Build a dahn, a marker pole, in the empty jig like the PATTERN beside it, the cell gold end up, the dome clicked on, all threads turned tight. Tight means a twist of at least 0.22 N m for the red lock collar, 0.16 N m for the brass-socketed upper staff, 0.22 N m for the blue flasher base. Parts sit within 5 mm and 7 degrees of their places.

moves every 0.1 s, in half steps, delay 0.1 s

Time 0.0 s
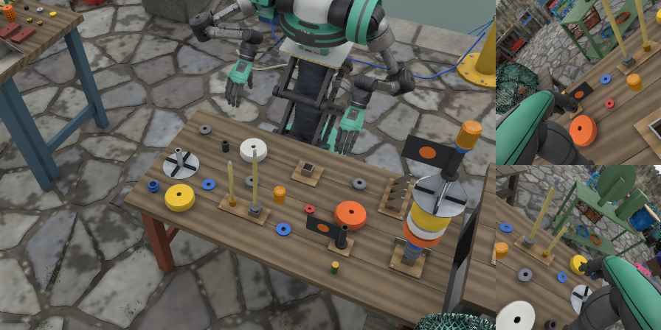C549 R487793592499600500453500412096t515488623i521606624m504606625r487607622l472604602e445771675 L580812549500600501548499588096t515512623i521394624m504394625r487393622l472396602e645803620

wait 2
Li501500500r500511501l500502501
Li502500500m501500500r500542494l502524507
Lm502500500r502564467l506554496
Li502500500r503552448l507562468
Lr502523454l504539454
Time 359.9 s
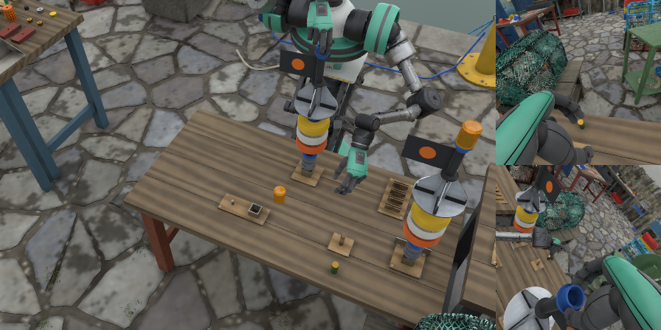C549 R552719565500600500504500400033t515522624i524571625m506570625r490540566l479539560e481695633 L566804491458590496492500600044t515482625i524424626m506423626r490460566l479461559e651784567

R500500500m500498500
R500500500500506500500t501509498i499495499m500497499r500500499l500500499
R501500502500524500500t502520495i499490498m500493497r500500497l500500498e519480506
R501500502500542500500t501516497i499492499m500494498l501500497
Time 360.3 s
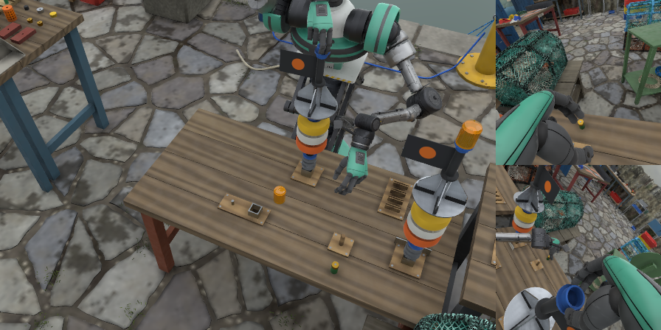C549 R552720565500600500497500400030t514524624i524569625m506568625r490540565l479539559e482694633 L566804491458590496492500600044t515482625i524424626m506423626r490460566l479461559e651784567

R503498501500548500500t502514497m500493498r500500497
R500498500500544500500t505516496i499492498m500491497r500500497l501501497
R500500500501526502500t509520495i498491498m499489496
Rt511523494i498491497m499487495r500500497l500500498
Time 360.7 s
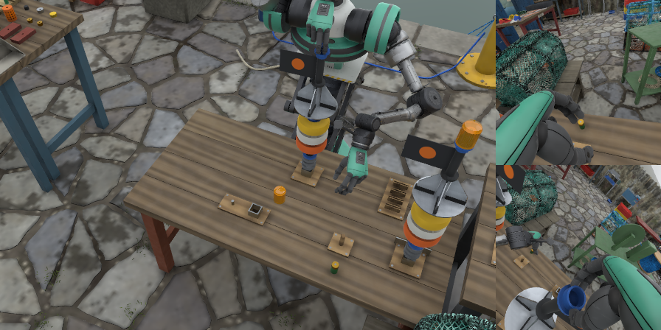C549 R552719565500600500469500405029t508524623i524567625m507569625r490540562l479539556e488690633 L566804491458590496492500600044t515482625i524424626m506423626r490460566l479461559e651784567

R498498501500502500500t513526493i498490497m499486495r500500497l500500498
Rt514527491i498489496m499485494l500500498
Rt509518496i498493498m499490497
Rt502504499i499498499m499498499r500500501l500500501
Rt500499500i500501500m500501500
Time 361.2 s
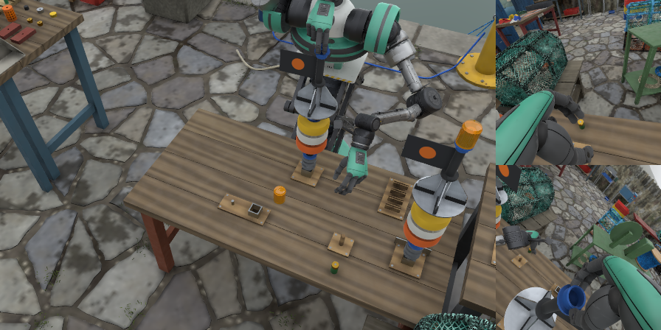C549 R552719565500600500469500405029t508525624i524567625m507569625r490540559l479540553e489689633 L566804491458590496492500600044t515482625i524424626m506423626r490460566l479461559e651784567

Rt500498500i500501500m500501500
Rt501498500i500502500m500502500r500500501
Rt501498500i500502500m500502500
R501498502t502493500i500508500m500506500r500500502l501500502
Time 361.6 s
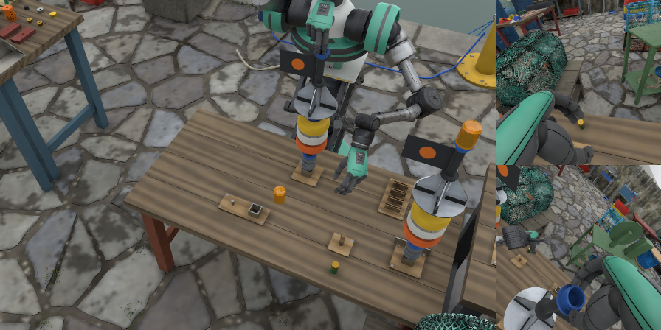C549 R552719565500600500468500405034t508522624i524570625m507572625r490540560l478539554e489689633 L566804491458590496492501600044t515482625i524424626m506423626r490460566l479461559e651784567

Rt504494501i499508501m500506500r500500503l500500503
Rt505495501r500501503
Rt505500501i499501500m500501500r500501503l500500502
R500500500500502500500t503501500r500500502l500500502
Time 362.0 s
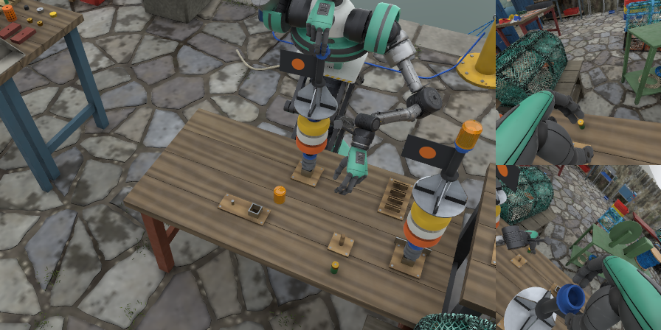C549 R552719565500600500468500405047t513516624i524577626m507577625r490541564l478539557e489689633 L566804491458590496492500600044t515482625i524424626m506423626r490460566l479461559e651784567

Rt502501500r500500502
R500498500500490500500
R500498500500474500500l501500501
R498500501500460500500e469518504
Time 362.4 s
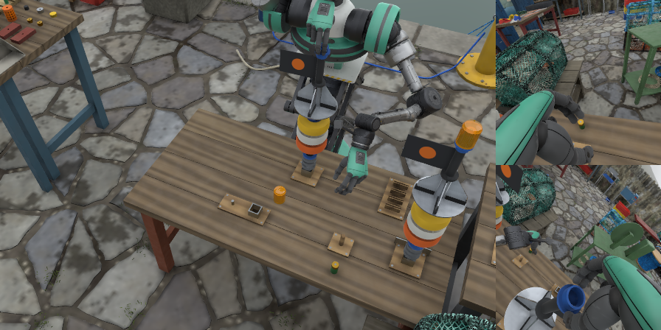C549 R552719565500600500472500404045t515517624i523576625m507577625r490541565l478539559e489690633 L566804491458590496492500600044t515482625i524424626m506423626r490460566l479461559e651784567

R498502501500454500500
R501500502500452500500
R501500502500452500500t500501500i500499500m500499500
R500500500499456498500t500505500i500496500m500495500
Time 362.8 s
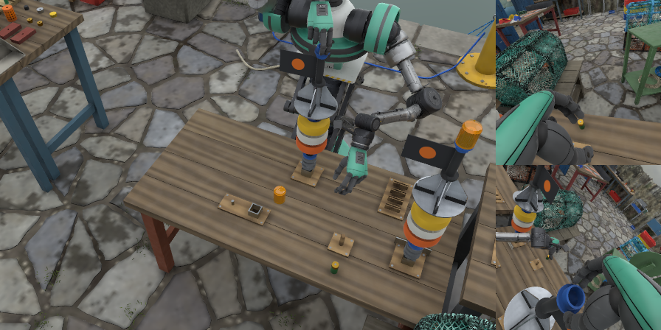C549 R552719565499600500511500401045t515517624i523576625m507577625r490541566l479539559e480696632 L566804491458590496492501600044t515482625i524424626m506423626r490460566l479461559e651784567

R500500500499462498500
R500500500500474500500t500505500i500496500m500495500
Rt500504500i500496500m500495500
Rt500504500i500496500m500495500
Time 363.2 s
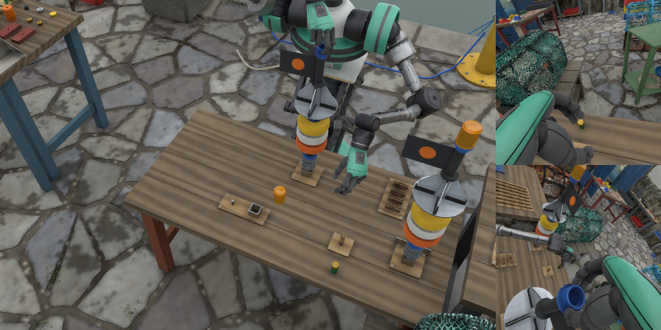C549 R552719565500600500530500405035t515522625i523572625m507571625r490541566l479539559e477700631 L566804491458590496492500600044t515482625i524424626m506423626r490460566l479461559e651784567

Rt500500499i500496500m500499500
Ri500496500
R500500500502516499500t501509498i500497499m499495498e508486507
R500500500500534500500t502519496i499494498m499491497r500500497l500500498
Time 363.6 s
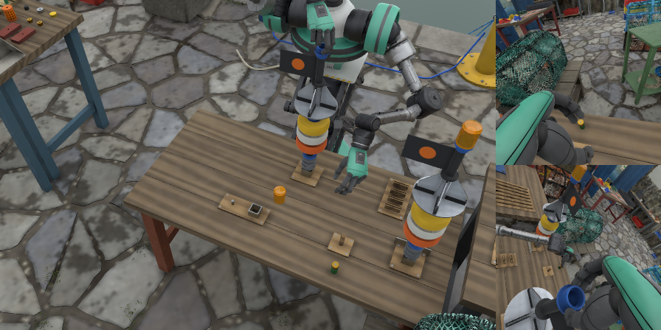C549 R552719565500600500529500404033t515521624i524569625m507570626r490541566l479539559e477700631 L566804491458590496492500600044t515482625i524424626m506423626r490460566l479461559e651784567

R501498502500546500500t502519496
R501498502500548500500t503520495i499492498m500490497l501500497
R500498500500536500500t506522494i499491498m500488496r500500497
Rt509524493i498490497m499486495l501501498
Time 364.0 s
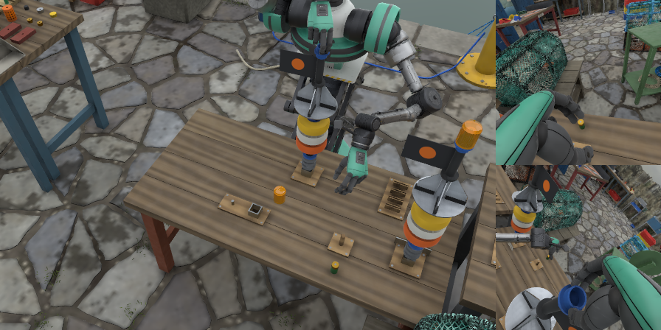C549 R552719565500600500497500400029t509525623i524568625m507569625r490541563l479539557e482695633 L566804491458590496492501600044t515482625i524424626m506423626r490460566l479461559e651784567

Rt511527492i498489497m499485494r500500497l500500498
Rt512528491r500500497l500500498
Rt513528491m499485494l500500498
Rr499501497l500501498
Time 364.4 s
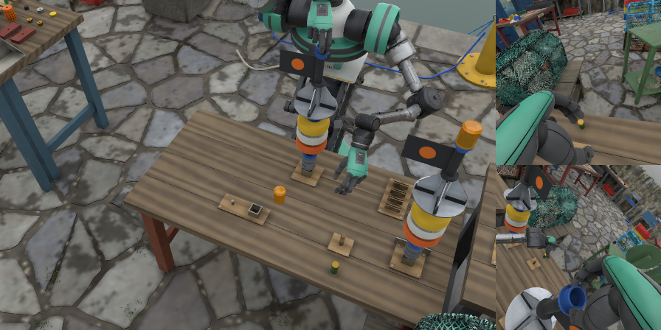C549 R552719565500600500494500400028t509525623i525567625m507569625r491540559l479540554e483694633 L566804491458590496492500600044t515482625i524424626m506423626r490460566l479461559e651784567

Rt509518495i498493498m499490496r500500499l500500499
Rt502504499i499498499m500497499r500500501l500500501
Rt500499500i500501500m500501500
Rt500499500i500501500m500501500
Rt501499500i500502500m500502500
R500498500t501498500i500503500m500502500
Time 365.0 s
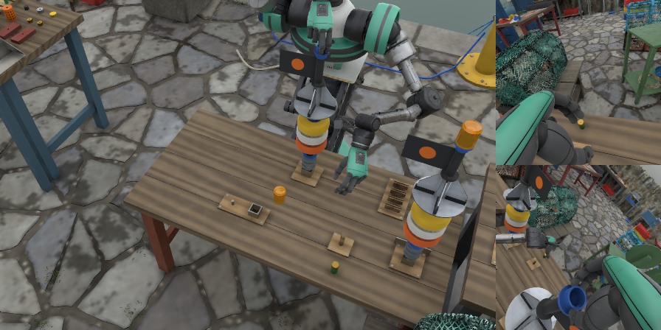C549 R552719565500600500494500400032t508523624i525568625m506571625r490541559l479540554e483694633 L566804491458590496492500600044t515482625i524424626m506423626r490460566l479461559e651784567

Rt502493500i500508500m500506500r500500502l500500501
Rt504493501i499509501m500506500l500500502
Rt504495501i499506501
Rt504498501r500500502l500500502
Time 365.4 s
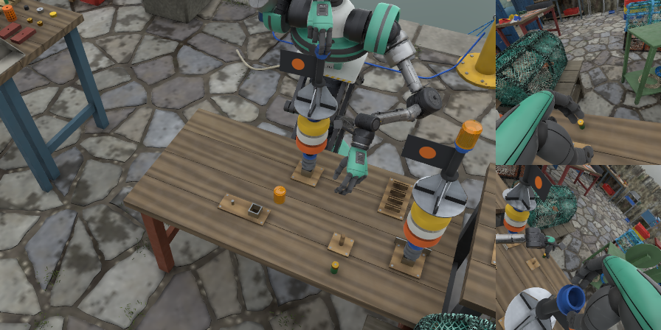C549 R552719565500600500494500400043t510518624i525576625m506576625r491540561l478540555e483694633 L566804491458590496492500600044t515482625i524424626m506423626r490460566l479461559e651784567

Rt503501500i500499500m500499500
R501500502500504500500t502501500m500499500r500500502l500500502
R501500502500500500500r500500502
R500498500500482500500e490506503
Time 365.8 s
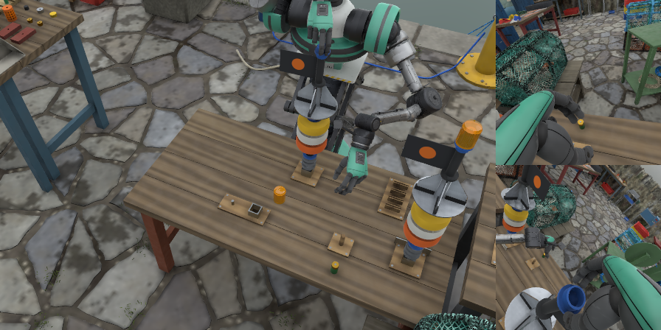C549 R552719565500600500492500400046t515517624i524577626m506577625r491540563l478540558e483693633 L566804491458590496492500600044t515482625i524424626m506423626r490460566l479461559e651784567

R498498501500464500500r500500502l500500501
R498500501500456500500l501499502
R498500501500454500500
R500500500500452500500
